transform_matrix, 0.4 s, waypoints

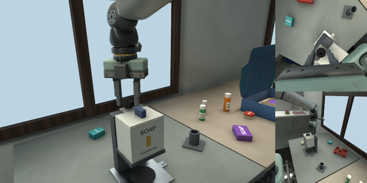R 473 112 221, -1 0 -100, -74 -67 0, 41. Camera 38 348 413, 81 -50 -31, -54 -84 -4
matrix: 0.670 -0.742 -0.005 0.473 -0.742 -0.670 0.001 0.112 -0.004 0.003 -1.000 0.221; gripper: 0.041

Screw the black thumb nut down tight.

matrix: 0.983 -0.183 0.002 0.473 -0.183 -0.983 -0.001 0.112 0.002 0.000 -1.000 0.221
